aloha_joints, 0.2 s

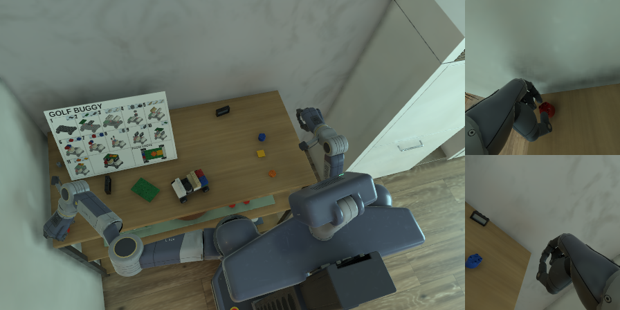R joints 15 24 -10 125 9 -81 -4, 521 -207 151, 50 0 -87, 86 9 50, 0, tips 17 40 106, 20 51 108, 7 44 67, -10 42 60, -22 40 55. L joints 78 90 -106 47 63 -77 93, 343 758 20, 0 0 -100, 46 -89 0, 11, tips 18 -29 106, 18 -65 107, 6 -44 74, -10 -40 66, -21 -39 59. Torso joints 430. Base. Camera -117 363 1268, 43 -20 -88, -28 -96 9
[1.362, 1.566, -1.858, 0.812, 1.104, -1.349, 1.628, 0.11, 0.018, -0.029, 0.106, 0.018, -0.065, 0.107, 0.006, -0.044, 0.074, -0.010, -0.040, 0.066, -0.021, -0.039, 0.059, 0.253, 0.416, -0.178, 2.187, 0.163, -1.422, -0.063, 0.00, 0.017, 0.040, 0.106, 0.020, 0.051, 0.108, 0.007, 0.044, 0.067, -0.010, 0.042, 0.060, -0.022, 0.040, 0.055, 0.430, 0.000, 0.000, 0.000]

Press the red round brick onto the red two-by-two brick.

[1.359, 1.556, -1.860, 0.805, 1.098, -1.342, 1.632, 0.11, 0.018, -0.029, 0.106, 0.018, -0.066, 0.108, 0.006, -0.044, 0.074, -0.010, -0.040, 0.066, -0.021, -0.039, 0.059, 0.254, 0.416, -0.178, 2.187, 0.163, -1.422, -0.063, 0.00, 0.018, 0.042, 0.106, 0.019, 0.050, 0.107, 0.007, 0.044, 0.067, -0.010, 0.042, 0.060, -0.021, 0.040, 0.054, 0.430, 0.000, 0.000, 0.001]
